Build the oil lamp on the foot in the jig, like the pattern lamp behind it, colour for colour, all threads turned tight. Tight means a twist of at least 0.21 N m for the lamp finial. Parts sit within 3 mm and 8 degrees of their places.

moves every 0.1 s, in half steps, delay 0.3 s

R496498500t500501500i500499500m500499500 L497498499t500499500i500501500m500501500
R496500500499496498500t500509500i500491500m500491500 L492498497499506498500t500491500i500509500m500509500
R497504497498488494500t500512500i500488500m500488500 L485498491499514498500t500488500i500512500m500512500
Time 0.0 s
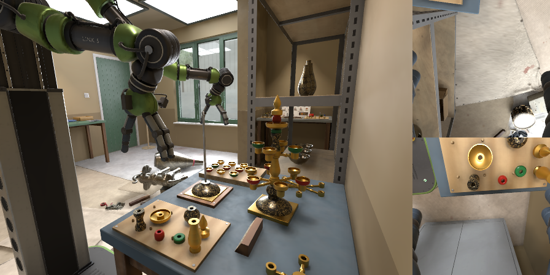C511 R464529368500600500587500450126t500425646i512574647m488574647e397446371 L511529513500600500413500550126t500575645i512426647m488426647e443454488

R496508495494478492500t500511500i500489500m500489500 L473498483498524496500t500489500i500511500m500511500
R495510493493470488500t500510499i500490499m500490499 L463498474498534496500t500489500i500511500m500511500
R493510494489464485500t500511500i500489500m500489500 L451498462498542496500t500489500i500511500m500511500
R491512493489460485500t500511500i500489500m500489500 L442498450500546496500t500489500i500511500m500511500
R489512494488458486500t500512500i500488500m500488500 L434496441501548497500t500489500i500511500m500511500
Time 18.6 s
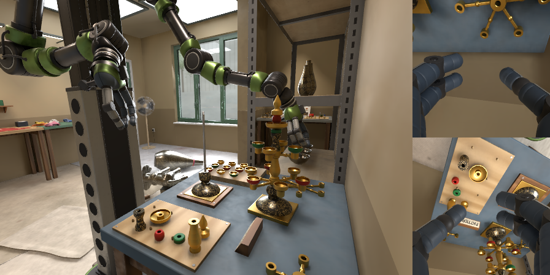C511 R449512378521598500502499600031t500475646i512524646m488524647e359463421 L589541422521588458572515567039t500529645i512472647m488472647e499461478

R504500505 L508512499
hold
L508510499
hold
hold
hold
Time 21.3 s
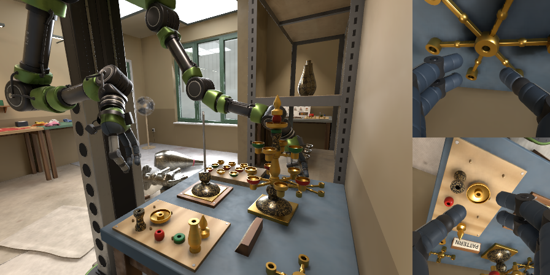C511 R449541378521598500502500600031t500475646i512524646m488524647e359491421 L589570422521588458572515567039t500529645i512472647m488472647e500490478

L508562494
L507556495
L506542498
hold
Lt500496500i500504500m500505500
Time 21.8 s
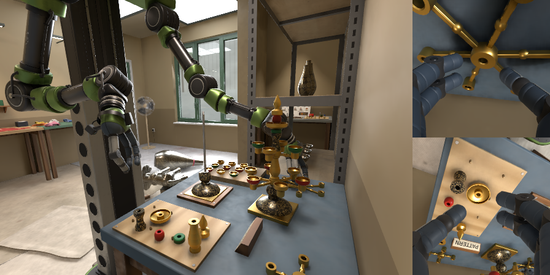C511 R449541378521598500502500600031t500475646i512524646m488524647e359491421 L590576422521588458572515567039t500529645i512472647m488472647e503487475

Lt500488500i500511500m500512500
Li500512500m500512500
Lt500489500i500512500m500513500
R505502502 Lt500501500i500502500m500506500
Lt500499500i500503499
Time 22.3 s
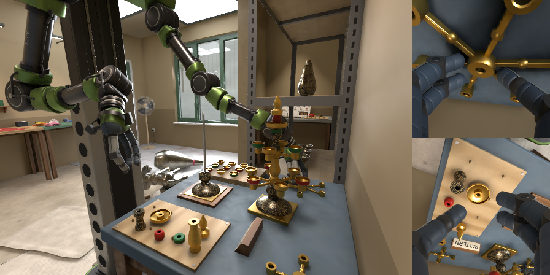C511 R449541378521598500502500600031t500475646i512524646m488524647e359491421 L590578422522588458572515567028t500523645i512477647m488479647e506485474

Lt500493497i500508497m500503498
Lt500486495i500512496m500508496
Lt500481493i500516495m500511495
Lm500509496
Li500516495
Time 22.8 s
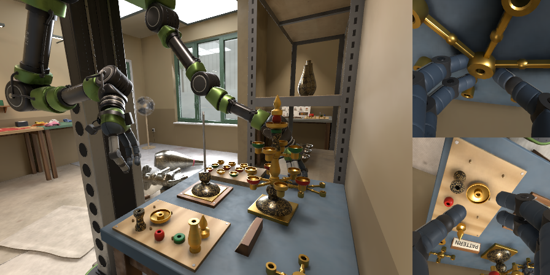C511 R449541378521598500502500600031t500475646i512524646m488524647e359491421 L590579422522588458572514567019t500520645i512479647m488488646e506485474

Li500517494m500507497
Lt500484494m500506498
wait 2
R503500503 L504512498
R505490502e483472522 L504500498m500504499e476502506
R505472502e483456522 L504484498e476484506
R505454502e483440522 L506462498t500486495i500516495m500502500e474470506
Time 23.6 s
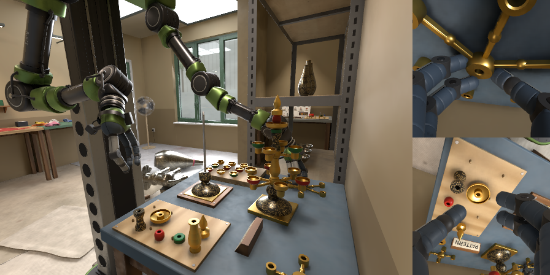C511 R449541378521598500502500600031t500475646i512524646m488524647e359491421 L590579422521588458572515567016t500518645i512479647m488491644e506485474

R503438503e483432522 L507440497t500485494i500517493m500503499e470468510
R501436502e483430522 L506436500t500484494i500519493e466466512
R501438502e485430521 L506438500500502500500e468464511
R503444503e486432523 L506444500e473462509
R505448502e485432521 L506450500e476460506
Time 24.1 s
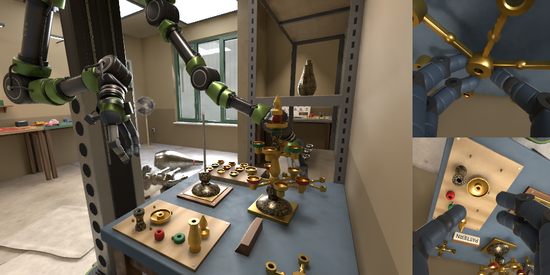C511 R449533378521598500502500600031t500475646i512524646m488524647e359486420 L590572421521588458572515567016t500518644i512478648m488491644e506479474

R505446502e483430522 L506450498e474460506
R503446503e484430524 L507448497e476458506
R503446503e484430524 L506450498e476458506
R503454503e484430524 L506456500e481456501
R503466503e484436524 L506468500e485458500
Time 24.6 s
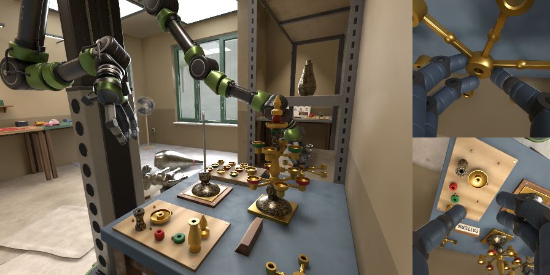C511 R449521378521598500502500600031t500475646i512524646m488524647e359474420 L590560422521588458573515567016t500518645i512478648m488491644e505469474

hold
Lm500502500
hold
hold
hold
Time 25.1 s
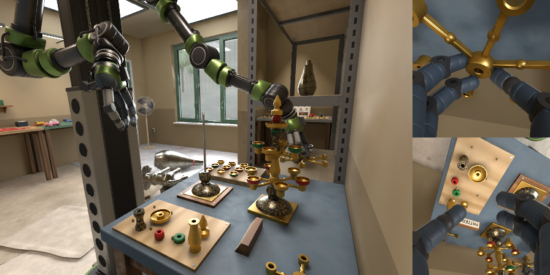C511 R449513378521598500502500600031t500475646i512524646m488524647e359464420 L590551422520588458573515567016t500518645i512478648m488491644e506457474

hold
L483484505
L460460513i500520492
L432436520
L418420526498500501500
L409412527
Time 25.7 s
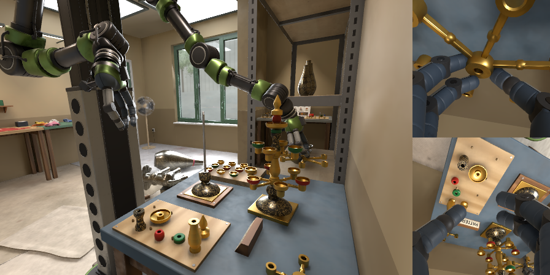C511 R449513378521598500502500600031t500475646i512524646m488524647e359463420 L589551422521588458573515567016t500517645i512478648m488491645e505458474

L408408528
L408408528496500502500
L408408528
L408408528
L408408528m500501500
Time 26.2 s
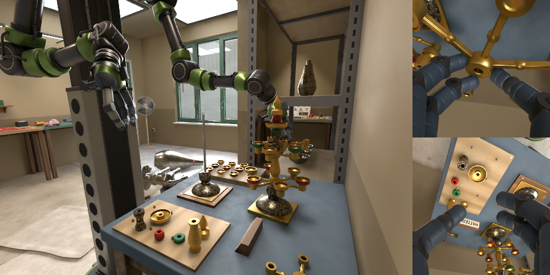C511 R449513378521598500502500600031t500475646i512524646m488524647e359463420 L573536427521588458573515567016t500517645i512478648m488491645e482471487

L408408528
L404410525498500501500
L398416516
R504502500 L394426505
L389440488498500501500
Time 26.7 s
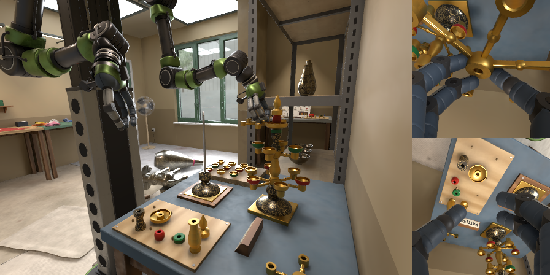C511 R449513378521598500502499600031t500475646i512524646m488524647e359463420 L554517432520588457572516567016t500517645i512478648m488491645e465475498

L386456472
L384474455496500502500i500521491
L384486445
L385494438
L389498436m500500501
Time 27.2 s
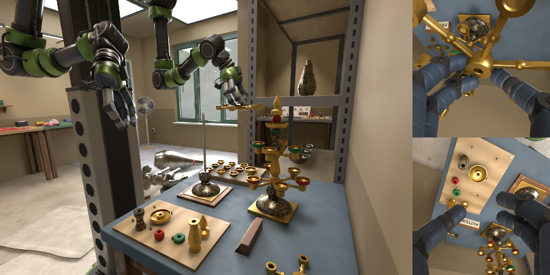C511 R449513378521598500502500600031t500475646i512524646m488524647e359463420 L531503432520587456573517567016t500517645i512478648m488491645e455475507

L401502439
L418502450
L447502466
L473502483499502503500
hold
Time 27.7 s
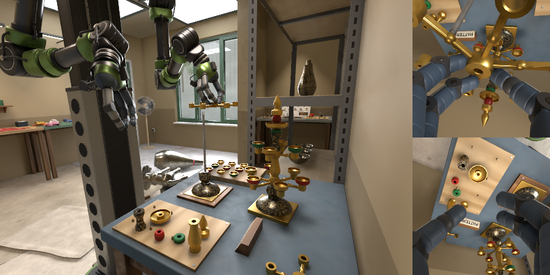C511 R449513378521598500502500600031t500475646i512524646m488524647e359464420 L508501420520587455572518567016t500517645i512478647m488491645e455475511

hold
L504500500
hold
hold
hold
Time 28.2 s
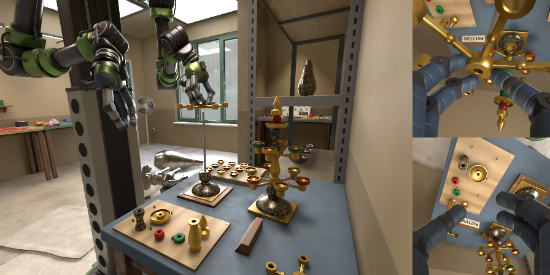C511 R449513378521598500502500600031t500475646i512524646m488524647e359464420 L501501416519587455573518566016t500517645i512478647m488491645e457475510

L504500500
L504498500
hold
L504500500
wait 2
L505514502497502499500
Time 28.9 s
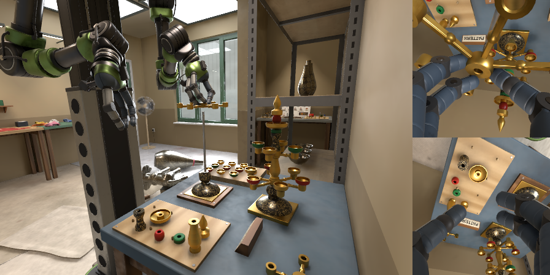C511 R449513378521598500502500600031t500475646i512524646m488524647e359464420 L501501416519587454573519566016t500517645i512478647m488491645e457475510

L504526505495504498500
L504538505495504498500
L504544505i500522491m500499501
L505558502
L504576500
L504600500
L504618500
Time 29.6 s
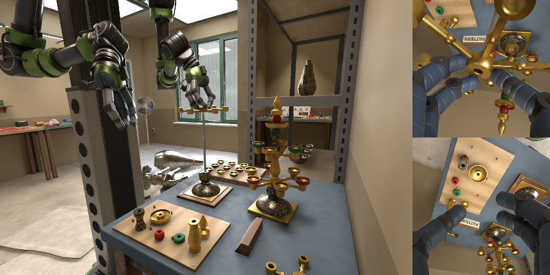C511 R449513378521598500502500600031t500475646i512524646m488524647e359464420 L501507416519586452574519564016t500517645i512478647m488491645e455474514

L504632500i500521491
L504636500
L504638500i500522490
L503636501
L503626501
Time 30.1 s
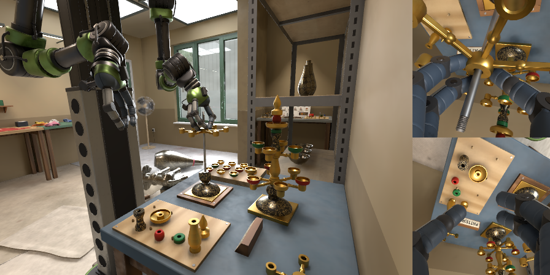C511 R449513378521598500502500600031t500475646i512524646m488524647e359464420 L501525416519586452574519564016t500517645i512478647m488491645e455474515

L503608501
L503582501
L503556501
L503532501i500520492
Li500521491
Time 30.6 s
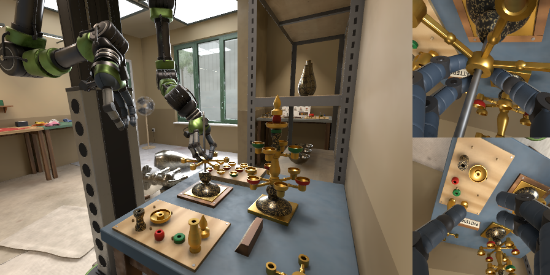C511 R449513378521598500502500600031t500475646i512524646m488524647e359464420 L501551416519585452574519564016t500518645i512478647m488491645e456475511

hold
hold
hold
R525524487499494498500 Lt500488496i500517494
R545544473500488496500 Lt500496498i500506498m500500501
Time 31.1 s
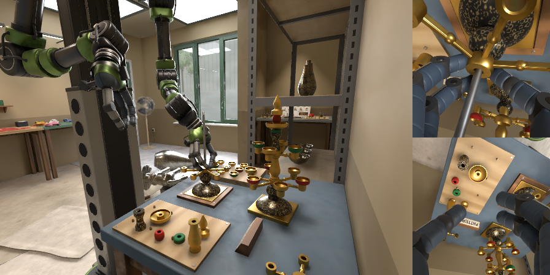C511 R449513378521598500502500600031t500475646i512524646m488524647e359463420 L501557416519585451574520564016t500517645i512478647m488491645e457475509

R566568455501482491500 Lt500501500i500499500m500499500
R579580445502480488500 L504502500t500502500i500498500m500497500
R587588438501478487500 Lt500503500i500497500m500496500
R590590436501476487500 L504496500t500504500i500496500m500494501
R590592434501476487500 L504474500t500509500i500491499m500481501
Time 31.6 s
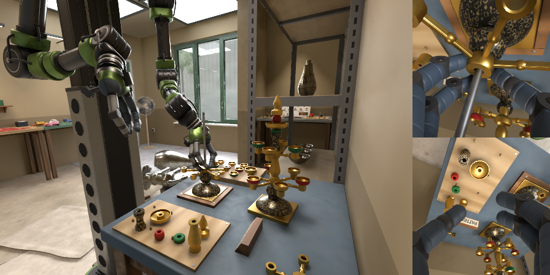C511 R454518375523597501497499600031t500475646i512524646m488524647e364466422 L501557416519585451574520564017t500519645i512477647m488491645e457475509

R590592434501476487500 L499452507t500507500i500494499m500484501
R590592434501476487500 L481456538507508501500i500499500
R590592436503476486500 L464472574516516502500
R590592436503476486500 L458494602526524504500i500503500
R590590436501476487500 L469506613530528505500t500502500i500501500m500499500
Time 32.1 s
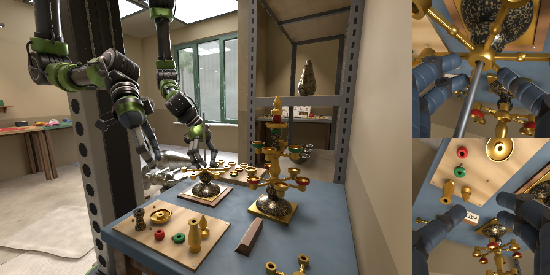C511 R473537361531595508479498598031t500475646i512524646m488524647e385473419 L501552417519586452574519564038t500527645i512469646m488475646e456474512

R580582443500480489500 L502518610533530506500
R569568452501484491500 L540526596535532505500
R545546468500490494500 L580534577534532503500
L605540560532530504500
L624542548529528503500
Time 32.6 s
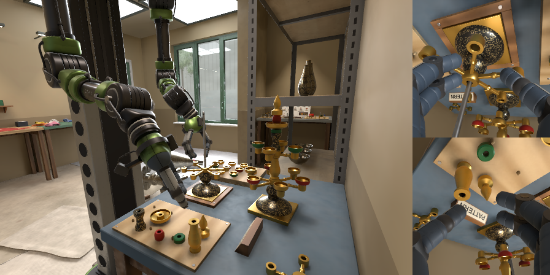C511 R488553350537592515464499593031t500475646i512524646m488524647e401475409 L494551434511592464583512555040t500529645i512471647m488472646e452472524

R507504501 L631544543529526503500
L634544541529526503500
L633544538529524503500
L620540534525522503500
L600534527520518502500
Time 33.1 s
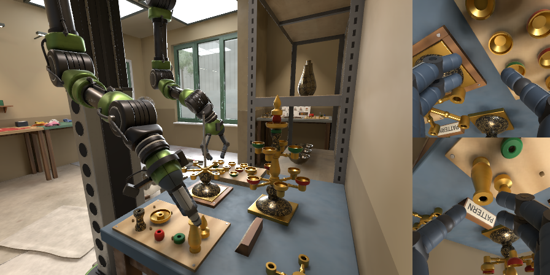C511 R493558345539591516460500592031t500475646i512524646m488524647e407475404 L513558447503598483592504538041t500530645i512471647m488472646e449474515

L566524518513512501500
L537514511508508499500
hold
L507504501
hold
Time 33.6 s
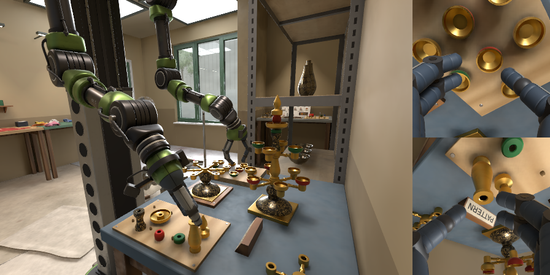C511 R494558346539591516460500592031t500475646i512524646m488524647e407475404 L535565454499600498597501525041t500530645i512471647m488472646e461475502

hold
hold
hold
L503506501
hold
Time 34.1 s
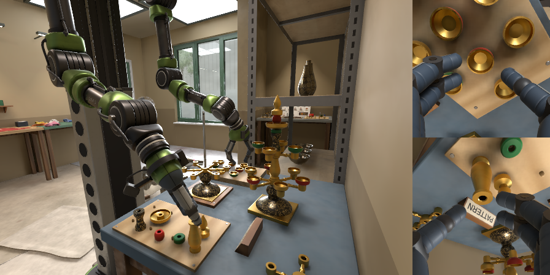C511 R493558346539591516460500592031t500475646i512524646m488524647e407475404 L536565454500600500597500524041t500530645i512471647m488472646e462475501

hold
R504532505500498500500
R505560507
R505576507502498499500
R507574506t500504500i500496500m500495500
R506554504t500511500i500489500m500494500
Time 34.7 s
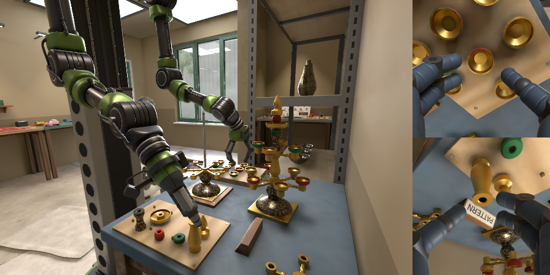C511 R494560346539591517460500592031t500475646i512524646m488524647e407475404 L536565455500600500597500524041t500530645i512471647m488472646e462475501

Rt500508500
R504516505i500495500m500494500
R505510507t500500499i500500499m500494500
R505512507t500510496i500492497m500494498 L502506499
Rt500519492i500485495m500489495
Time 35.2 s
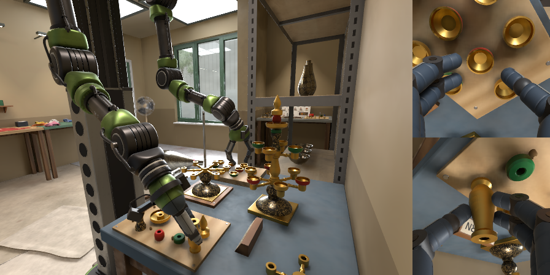C511 R494571346539590518459500591020t500481646i512519647m488518647e412474400 L536565455500600500597500524041t500530645i512471647m488472646e462475501

Rt500526488i500480492m500484492
Rt500524489
hold
Rm500485494
hold
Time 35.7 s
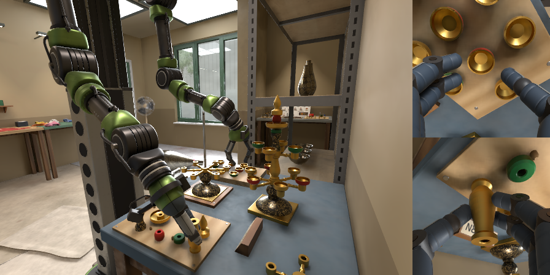C511 R494571346539590517459500591017t500483645i512519646m488516646e413474400 L536565454500600500597500524041t500530645i512471647m488472646e462475501

hold
R504478505
R504446509499498503500
R510410528499492503500t500520491i500481493m500487494
R511390552500484504500t500518492i500483494m500488495
R512378571500476504500t500517494i500484495m500489496
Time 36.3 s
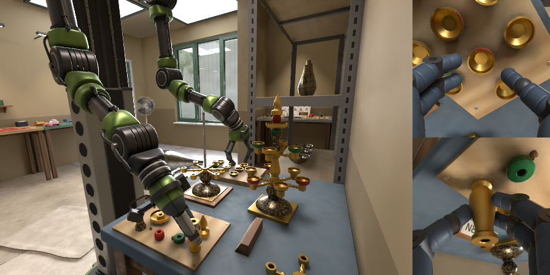C511 R494571346539590518459500591017t500483645i512519646m488515646e412474400 L536565454500600500597500524041t500530645i512471647m488472646e462475501

R514374581500472504500t500519492i500482494m500487495
R517374582500470504500t500521490i500480492m500485494
R518376584502470504500t500522490i500479492 L504504500
R518376584502470504500
R516376584502470504500m500484493
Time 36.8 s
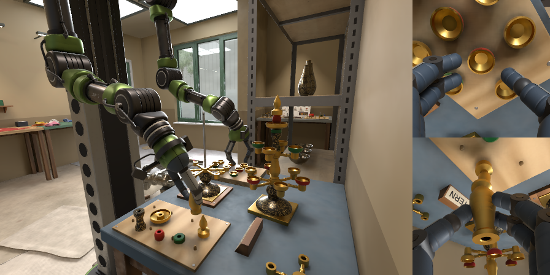C511 R495550355535591521450500586017t500483645i512519647m488516646e403475408 L536565454500600500597500524041t500530645i512471647m488472646e462475501

R516374584502470504500
R516376584500470504500
R517378586500470506500
R516382591500468506500
R516396602502468506500
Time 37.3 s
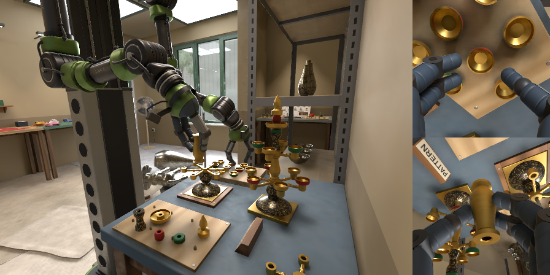C511 R497525372528592527434498575016t500484645i512519647m488516646e397475411 L536565454500600500597500524041t500530645i512471647m488472646e462475501

R516412615502468506500
R515436630502468504500
R514458637500468504500
R511478630500472504500
R510490611502476504500
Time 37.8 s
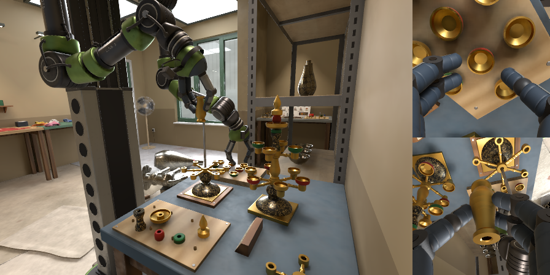C511 R499502390518593531419496559016t500484645i512519647m488516646e400475409 L536565454500600500597500524041t500530645i512471647m488472646e462475501

R507498573
R505502539i500478491
hold
hold
hold
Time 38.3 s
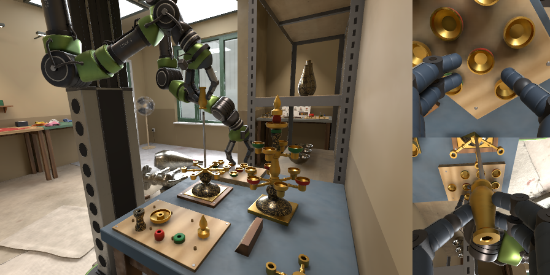C511 R500497414510594533410494544016t500484645i512519647m488516646e402475408 L536565455500600500597500524041t500530645i512471647m488472646e462475501

R503512501501500497500
R503522501500500496500
R502536499
R504550498
R504574498
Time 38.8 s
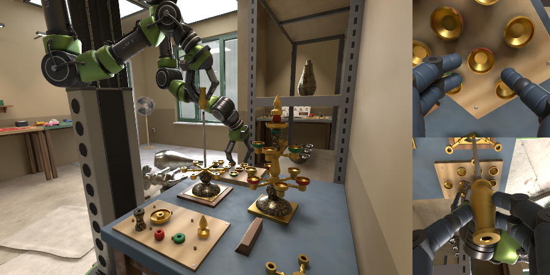C511 R500497416510593534410494543016t500484645i512519647m488516646e402475408 L536565454500600500597500524041t500530645i512471647m488472646e462475501

R503598501
R503620501
R503636501
R501644502
R501646502
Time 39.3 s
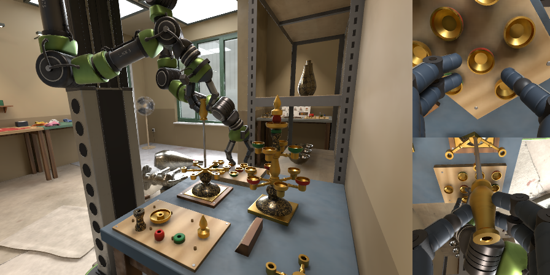C511 R500508415512593534410496543016t500484645i512519647m488516646e398475408 L536565454500600500597500524041t500530645i512471647m488472646e462475501

R501638502
R501622502
R501594502
R503566501
R503538501
